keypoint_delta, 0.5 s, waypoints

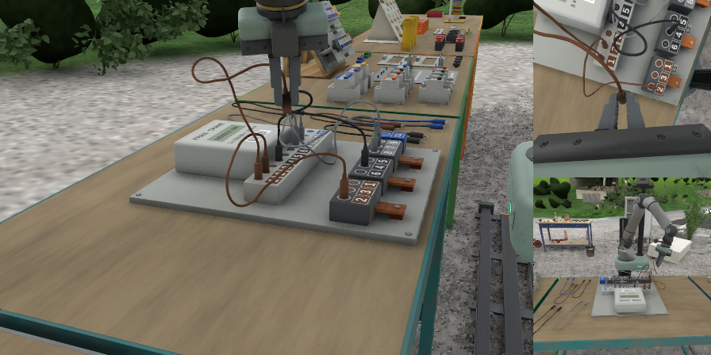R 25 167 773, 5 96 28, 100 -6 2, 11. Base. Camera 1170, 0 35 94, 100 1 0

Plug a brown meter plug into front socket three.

R614532508483455582461457586
